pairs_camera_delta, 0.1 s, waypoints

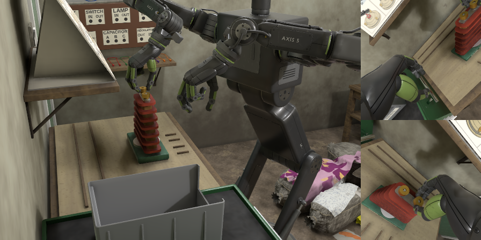R -121 -105 1280, 0 92 40, -91 17 -38, 18, tips 16 31 124, 24 64 125, 6 64 125, -10 41 57, -22 41 52. L 48 -36 1031, 1 92 40, 100 -3 3, 35, tips 15 -22 125, 24 -72 125, 6 -72 125, -10 -40 66, -21 -39 60. Base. Camera 630, -1 -92 -40

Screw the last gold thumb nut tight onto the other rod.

R: position x=+0 y=-1 z=-3 rotation rx=+0.4 ry=+45.0 rz=+19.8 grip=-14 thumb thumb_x=+0 thumb_y=+19 thumb_z=-6 index index_x=-1 index_y=-8 index_z=-2 middle middle_x=+0 middle_y=-9 middle_z=-4 ring ring_x=+0 ring_y=+0 ring_z=+0 little little_x=+1 little_y=-1 little_z=+1 | L: position x=-1 y=+0 z=+1 rotation rx=+0.2 ry=+0.1 rz=+0.2 grip=+1 thumb thumb_x=+0 thumb_y=+0 thumb_z=+0 index index_x=+0 index_y=+1 index_z=+0 middle middle_x=+0 middle_y=+0 middle_z=+0 ring ring_x=+0 ring_y=+0 ring_z=-1 little little_x=-1 little_y=+0 little_z=-1 | base forward=+0 left=+0 turn_left=+0.0
